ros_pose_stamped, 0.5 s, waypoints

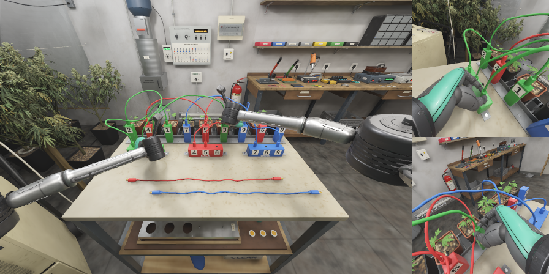R 733 -96 125, 61 37 -70, 50 -87 -2, 2, tips 15 36 124, 16 61 125, 7 44 68, -10 41 61, -22 41 54. L 633 230 64, 72 -13 -68, -18 -98 -1, 4, tips 16 -33 124, 16 -59 126, 7 -45 63, -10 -43 56, -22 -42 51. Base. Head 0 28. Camera 148 0 451, 81 0 -58, 0 -100 0
right_pose: {position: {x: 0.7329, y: -0.0958, z: 0.1251}, orientation: {x: -0.893, y: -0.233, z: -0.370, w: 0.110}}
right_gripper: {position: 0.0017}
right_thumb: {thumb_x: 0.0152, thumb_y: 0.0359, thumb_z: 0.1237}
right_index: {index_x: 0.0162, index_y: 0.0612, index_z: 0.1254}
right_middle: {middle_x: 0.0066, middle_y: 0.0441, middle_z: 0.0681}
right_ring: {ring_x: -0.0096, ring_y: 0.0408, ring_z: 0.0612}
right_little: {little_x: -0.0219, little_y: 0.0405, little_z: 0.0543}
left_pose: {position: {x: 0.6330, y: 0.2302, z: 0.0642}, orientation: {x: 0.913, y: -0.086, z: 0.398, w: 0.032}}
left_gripper: {position: 0.0039}
left_thumb: {thumb_x: 0.0157, thumb_y: -0.0333, thumb_z: 0.1241}
left_index: {index_x: 0.0159, index_y: -0.0595, index_z: 0.1259}
left_middle: {middle_x: 0.0069, middle_y: -0.0449, middle_z: 0.0627}
left_ring: {ring_x: -0.0099, ring_y: -0.0428, ring_z: 0.0561}
left_little: {little_x: -0.0219, little_y: -0.0417, little_z: 0.0507}
base: {forward: 0.0000, left: 0.0000, turn_left: 0.000}
head: {pan: -0.001, tilt: 0.492}

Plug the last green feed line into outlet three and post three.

right_pose: {position: {x: 0.7193, y: -0.1031, z: 0.1392}, orientation: {x: -0.893, y: -0.234, z: -0.369, w: 0.110}}
right_gripper: {position: 0.0158}
right_thumb: {thumb_x: 0.0148, thumb_y: 0.0238, thumb_z: 0.1240}
right_index: {index_x: 0.0146, index_y: 0.0665, index_z: 0.1249}
right_middle: {middle_x: 0.0058, middle_y: 0.0434, middle_z: 0.0739}
right_ring: {ring_x: -0.0096, ring_y: 0.0405, ring_z: 0.0664}
right_little: {little_x: -0.0216, little_y: 0.0396, little_z: 0.0585}
left_pose: {position: {x: 0.6185, y: 0.2330, z: 0.0778}, orientation: {x: 0.913, y: -0.086, z: 0.398, w: 0.033}}
left_gripper: {position: 0.0129}
left_thumb: {thumb_x: 0.0147, thumb_y: -0.0276, thumb_z: 0.1245}
left_index: {index_x: 0.0149, index_y: -0.0649, index_z: 0.1249}
left_middle: {middle_x: 0.0069, middle_y: -0.0439, middle_z: 0.0700}
left_ring: {ring_x: -0.0099, ring_y: -0.0408, ring_z: 0.0601}
left_little: {little_x: -0.0210, little_y: -0.0395, little_z: 0.0558}
base: {forward: 0.0000, left: 0.0001, turn_left: 0.000}
